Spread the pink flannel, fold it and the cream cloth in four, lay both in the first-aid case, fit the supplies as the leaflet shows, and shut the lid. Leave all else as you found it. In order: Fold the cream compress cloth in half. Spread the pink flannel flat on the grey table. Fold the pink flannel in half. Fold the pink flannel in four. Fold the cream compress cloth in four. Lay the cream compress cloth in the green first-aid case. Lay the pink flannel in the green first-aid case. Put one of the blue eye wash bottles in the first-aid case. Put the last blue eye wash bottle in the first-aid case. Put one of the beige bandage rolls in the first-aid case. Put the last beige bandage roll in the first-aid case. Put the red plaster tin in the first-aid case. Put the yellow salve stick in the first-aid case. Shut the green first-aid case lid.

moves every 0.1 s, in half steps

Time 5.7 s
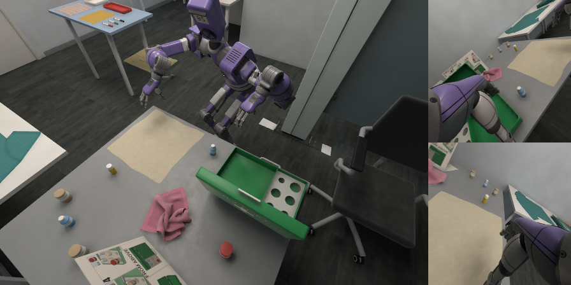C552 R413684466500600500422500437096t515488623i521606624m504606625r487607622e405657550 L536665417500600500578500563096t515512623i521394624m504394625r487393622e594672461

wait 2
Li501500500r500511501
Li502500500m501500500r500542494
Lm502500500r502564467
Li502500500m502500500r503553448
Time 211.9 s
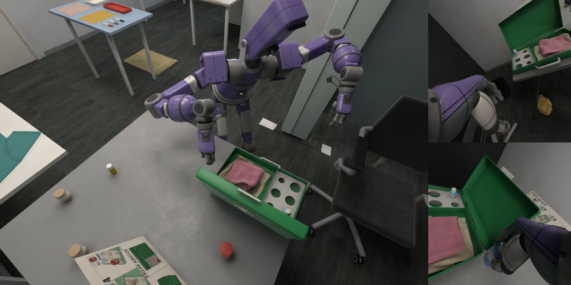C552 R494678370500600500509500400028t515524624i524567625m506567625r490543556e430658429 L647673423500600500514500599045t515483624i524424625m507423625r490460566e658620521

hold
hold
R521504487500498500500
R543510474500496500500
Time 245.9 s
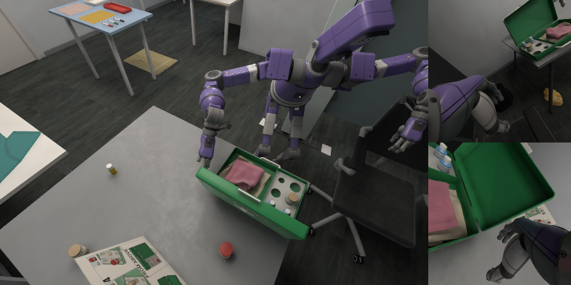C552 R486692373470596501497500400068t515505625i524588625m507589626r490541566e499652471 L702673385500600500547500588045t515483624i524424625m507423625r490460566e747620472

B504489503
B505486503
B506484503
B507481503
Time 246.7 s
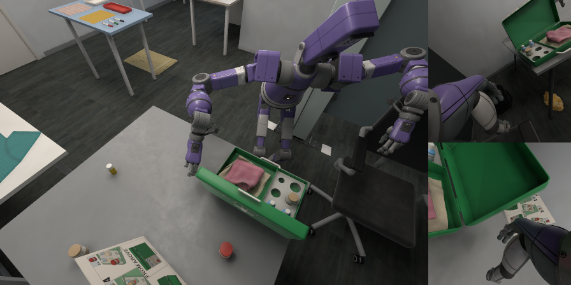C552 R472692365470596500499500400068t515505625i524588625m507589626r490541566e483652464 L688673383500600500544500590045t515483624i524424625m507423625r490460566e731620471

B511470506
B512468506
B512466507
B513465507
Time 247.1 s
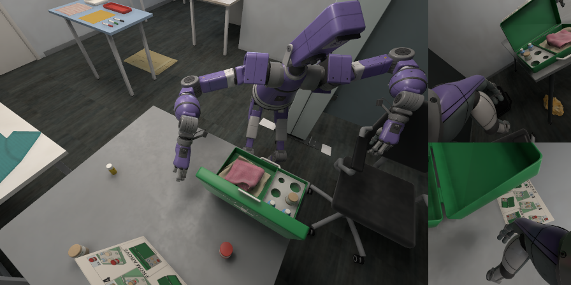C552 R461692360470596500501500400068t515505625i524588625m507589626r490541566e469652458 L677673381500600500543500590045t515483624i524424625m507423625r490460566e717620470

B513464507
B514463507
B514463508
B514462508
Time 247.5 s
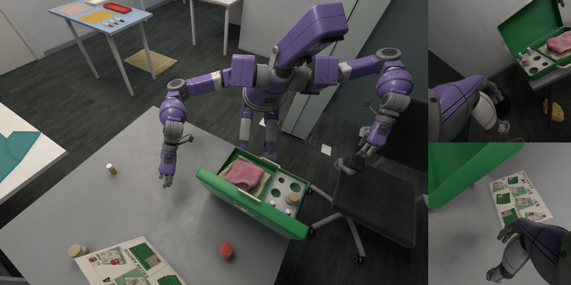C552 R446692352471596499504500400068t515505625i524588625m507589626r490541566e453652451 L661673378500600500541500591045t515483624i524424625m507423625r490460566e701620468

B515461508
B515459508
R498502498 B515460508
B515459509
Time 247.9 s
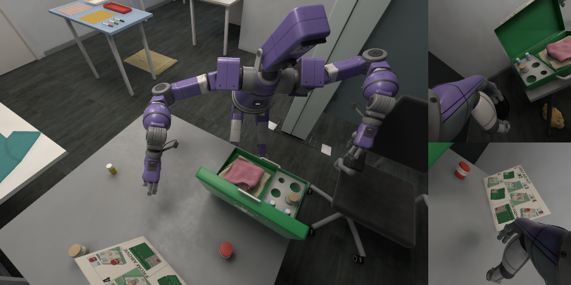C552 R431692343471596498506500400068t515505625i524588625m507589626r490541566e437653443 L646673375500600500538500592045t515483624i524424625m507423625r490460566e683620466

B515460508
B515461508
B515461508
B514462508
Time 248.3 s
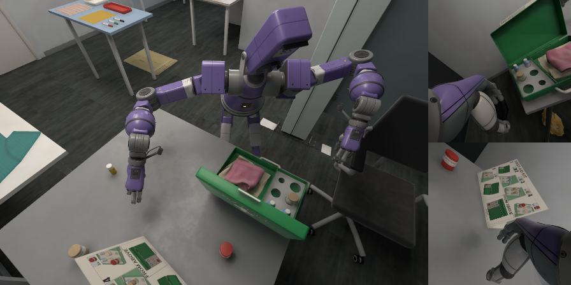C552 R417692334471596498508500400068t515505625i524588625m507589626r490541566e420653434 L631673371500600500536500593045t515483624i524424625m507423625r490460566e666620464

B513464507
B513465507
B513465507
B512467507
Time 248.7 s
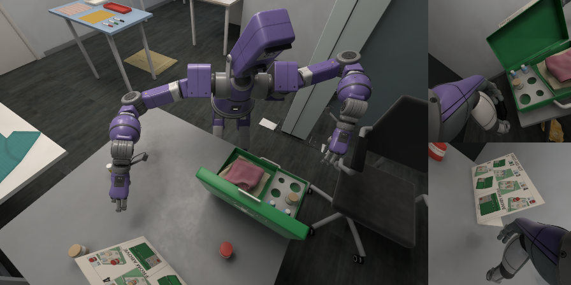C552 R405692326471596497511500401068t515505625i524588625m507589626r490541566e406653426 L618673367500600500534500594045t515483624i524424625m507423625r490460566e651620461

B512468507
B511470506
B510473505
B509475505
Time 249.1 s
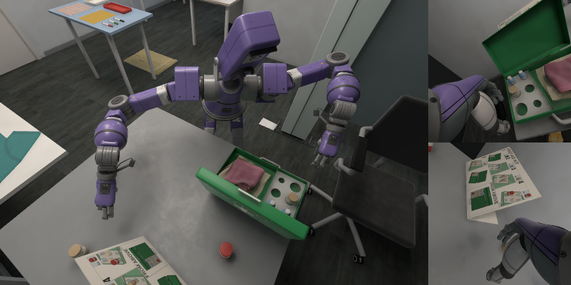C552 R396692320471596497512500401068t515505625i524588625m507589626r490541566e393653419 L608673365500600500533500595045t515483624i524424625m507423625r490460566e638620458

B509477505
B508479504
B507482504
B505485503
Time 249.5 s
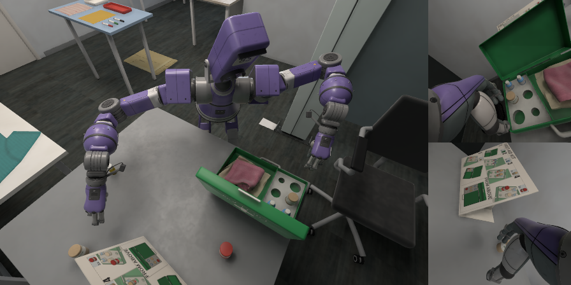C552 R388692314471596496514500401068t515505625i524588625m507589626r490541566e385653413 L599673362500600500531500595045t515483624i524424625m507423625r490460566e629620456

B504488503
B504490502
B503492501
B502495501
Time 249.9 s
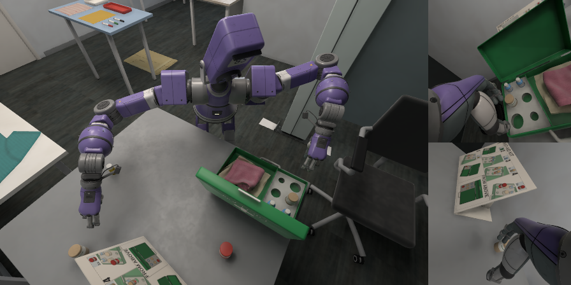C552 R385692312471596496514500401068t515505625i524588625m507589626r490541566e380653411 L596673361500600500531500595045t515483624i524424625m507423625r490460566e624620455

hold
hold
hold
hold
hold
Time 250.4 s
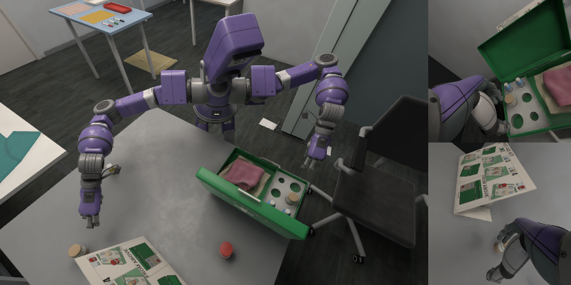C552 R385692312471596496514500401068t515505625i524588625m507589626r490541566e380653410 L596673361500600500531500595045t515483624i524424625m507423625r490460566e624620455

R491506479499500504500
R482514454499500508500
R475524429498498514500
R469528411496498519500
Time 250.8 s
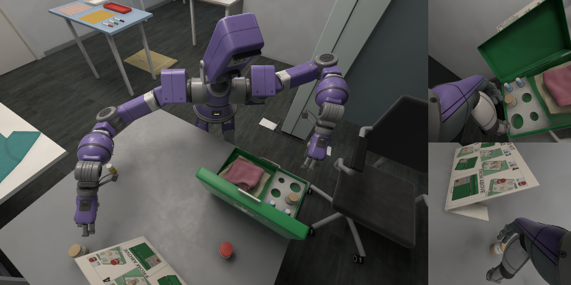C552 R381695303466594495515500401068t515505625i524588625m507589626r490541566e384659402 L596673361500600500531500595045t515483624i524424625m507423625r490460566e624620455

R468528405497500521500
R468526409496500519500
R475522427496498517500
R481516446498498512500
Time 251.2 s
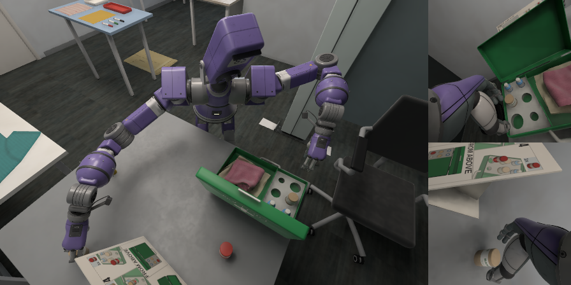C552 R374700285454589493515500401068t515505625i524588625m507589626r490541566e396664385 L596673361500600500531500595045t515483624i524424625m507423625r490460566e624620455

R488508471
hold
R500500500498500502500
hold
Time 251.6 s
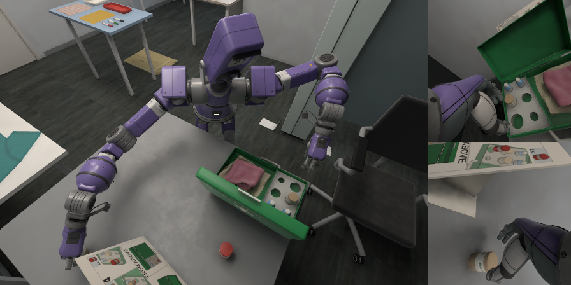C552 R373701281452587493515500401068t515505625i524588625m507589626r490541566e399664381 L596673361500600500531500595045t515483624i524424625m507423625r490460566e624620455

hold
hold
hold
R495516505t500504500i500494500m500495500
R489530507
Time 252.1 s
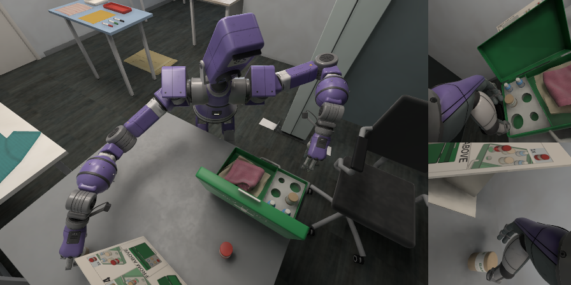C552 R372702282452587492515500401067t515506625i524587625m507588626r490541566e399664382 L596673361500600500531500595045t515483624i524424625m507423625r490460566e624620455

R482538504i500494500m500495500
R482534500t500504500i500495500m500495500
R484534500i500495500m500495500
R486528498t500504500i500495500m500495500
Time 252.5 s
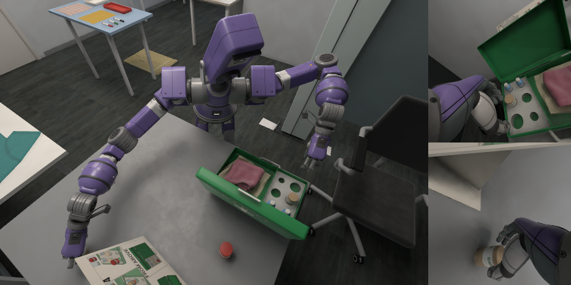C552 R369710282452587493515500401054t515511625i524580625m507581626r490541566e400666382 L596673361500600500531500595045t515483624i524424625m507423625r490460566e624620455

R490518499t500504500i500495500m500495500
Rt500504500i500495500m500494500
R500500500t500504500i500495500m500494500
Rt500504500i500496500m500494500
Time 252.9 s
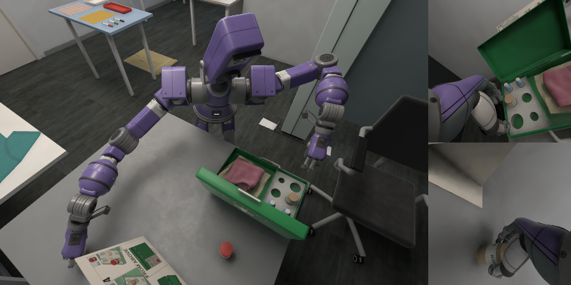C552 R368712282452587493515500401045t515515625i524574625m507575626r490541566e400667381 L596673361500600500531500595045t515483624i524424625m507423625r490460566e624620455

Rt500505500i500496500m500494500
Rt500501500i500496500m500494500
Rt500503499i500499500m500498499
Rt500511498i499497499m500496498r500500498
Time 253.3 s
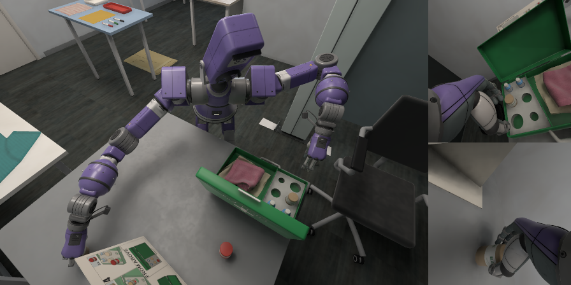C552 R368712282452587493515500401040t515515625i524570625m507570626r490541566e400667381 L596673361500600500531500595045t515483624i524424625m507423625r490460566e624620455

Rt501520497i499494499m499494497r500500497
Rt501521496i499492498m499491497
R500496500i499491498m499489497r500500497
R500474500i499490498r500500497
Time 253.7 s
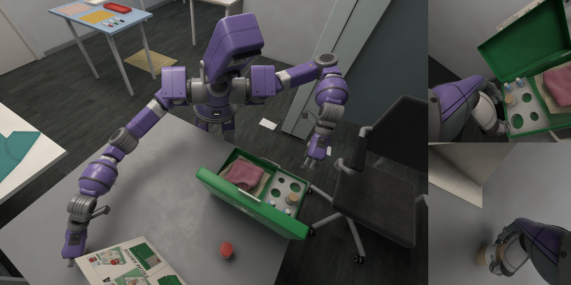C552 R368711282452587493515500401037t515519624i524571625m506571626r490541562e400667381 L596673361500600500531500595045t515483624i524424625m507423625r490460566e624620455

R505450505500498500500
R523438523500490500500r500501497
R544440545500478500500e445482561
R558446561500470500500e439478576
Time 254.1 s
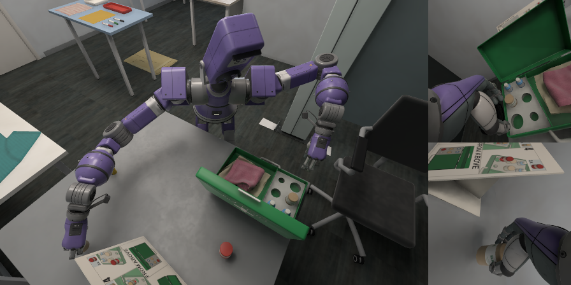C552 R374699288452587487526500403037t516518624i524571625m506571626r490542559e393664388 L596673361500600500531500595045t515483624i524424625m507423625r490460566e624620455

R570448572502466500500r500501497
R574450575502464498500
R574450575502464498500
R574450575502464498500
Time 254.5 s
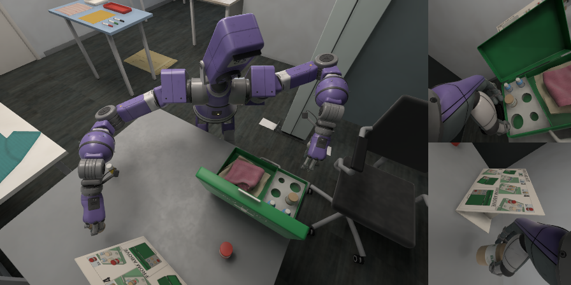C552 R388689301456587476547500412037t516518624i524571625m506571626r490542556e382656405 L596673361500600500531500595045t515483624i524424625m507423625r490460566e624620455

R572452572502466498500
R570452572502466498500
R572450574500464500500
R572450574500464500500
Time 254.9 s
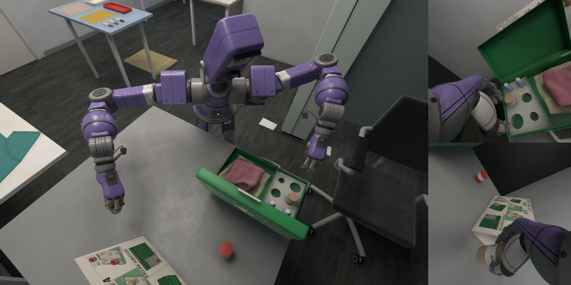C552 R406677318464586465571500429037t516518624i524571625m506571626r490542556e377642418 L596673361500600500531500595045t515483624i524424625m507423625r490460566e624620455

R570450572502464498500
R569450570502464498500
R569448570502466498500
R569450568502466498500
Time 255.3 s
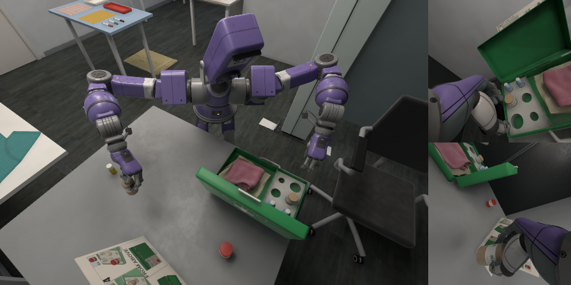C552 R421666334475587458586501450037t516518624i524571625m506571626r490542556e377627428 L596673361500600500531500595045t515483624i524424625m507423625r490460566e624620455

R565452564500468498500
R551462552500474498500t500519496r500501499
R539472539502480498500
R521486520502488498500
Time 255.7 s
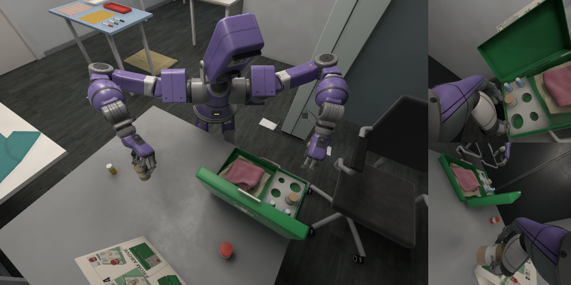C552 R432659344483587454594500465037t515518624i524571625m506571626r490543555e378622434 L596673361500600500531500595045t515483624i524424625m507423625r490460566e624620455

R507496505
R500500500500500500500
hold
hold
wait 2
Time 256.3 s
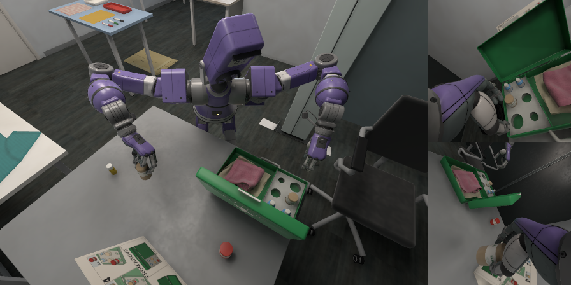C552 R432659344483587454594500466037t515518624i524570625m506571626r490543555e378622434 L596673361500600500531500595045t515483624i524424625m507423625r490460566e624620455

B499502502
B495507508
B489514516
B482521525
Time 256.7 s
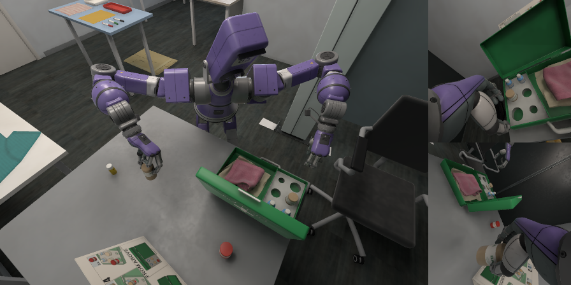C552 R439659344485587454595500469037t515518624i524570625m506571626r490543555e381622433 L602673367500600500528500596045t515483624i524424625m507423625r490460566e627620460

B478527531
B475531536
B474532538
B473532538
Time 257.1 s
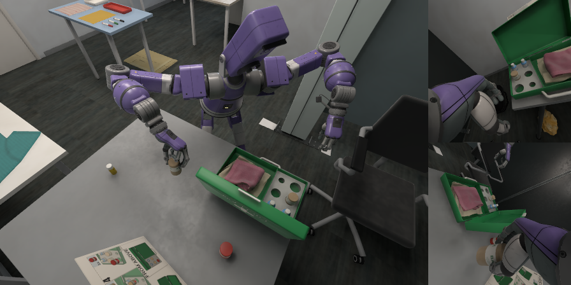C552 R464659350490587452598500479037t515518624i524570625m506571626r490543555e396622432 L624673390500600500517500599045t515483624i524424625m507423625r490460566e637620484

B475530535
B478526532
B484520525
B489514517
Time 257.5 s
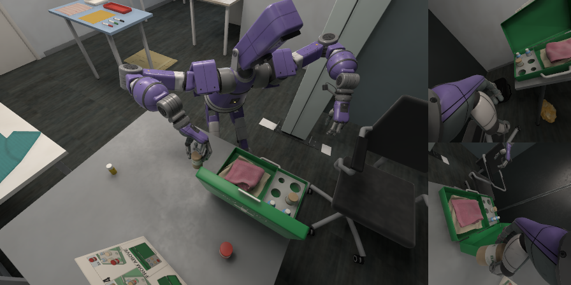C552 R483659357494587451599500488037t515518624i524570625m506571626r490543555e409622432 L639673411500600500508500600045t515483624i524424625m507423625r490460566e644620507

B494507508
hold
R498500498
hold
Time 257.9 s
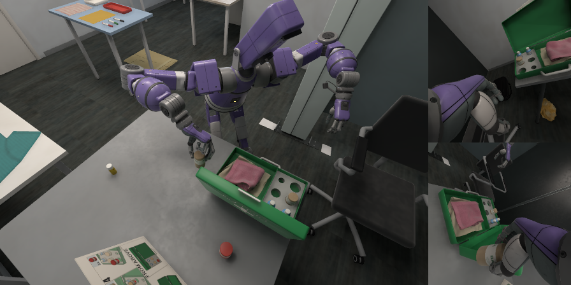C552 R485659357494587451599500489037t515518624i524570625m506571626r490543555e411622433 L640673412500600500508500600045t515483624i524424625m507423625r490460566e645620510

hold
hold
hold
hold
R524508497500496500500
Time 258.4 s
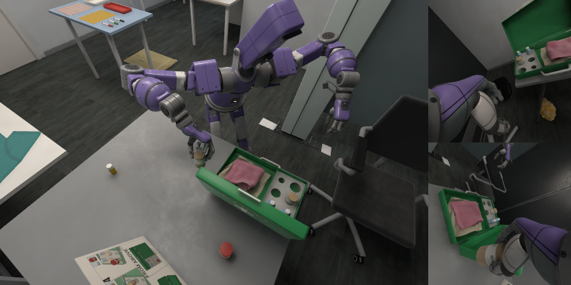C552 R485659357494587451599500489037t515518624i524570625m506571626r490543555e411622433 L640673412500600500508500600045t515483624i524424625m507423625r490460566e645620510

R548518494500492500500
R563526490500488500500
R569528489500488500500e535638395
R575530488500488500500
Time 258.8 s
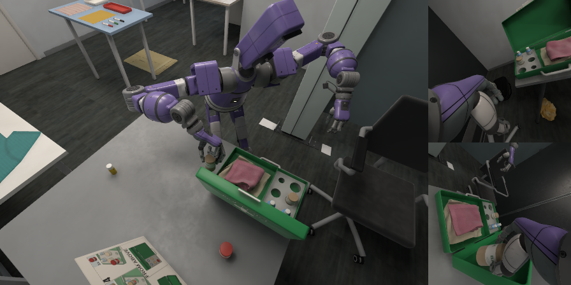C552 R497664356498587451600500496037t515518624i524570625m506571626r490543555e415642415 L640673412500600500508500600045t515483624i524424625m507423625r490460566e645620510

R591532488500486500500
R601536487500484500500
R605538487498482500500
R605540487498482500500
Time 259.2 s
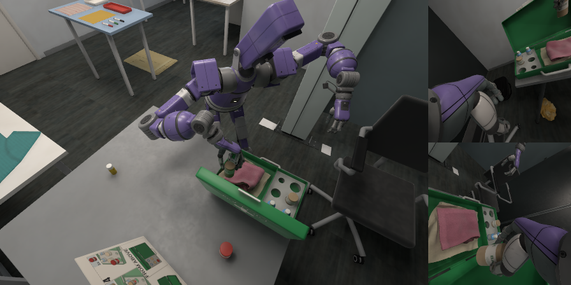C552 R518671353503587451600500508037t515518624i524570625m506571626r490543555e432662395 L640673412500600500508500600045t515483624i524424625m507423625r490460566e645620510

R601538487500482498500
R603540487500482498500
R601540487500482498500
R601538487500482500500
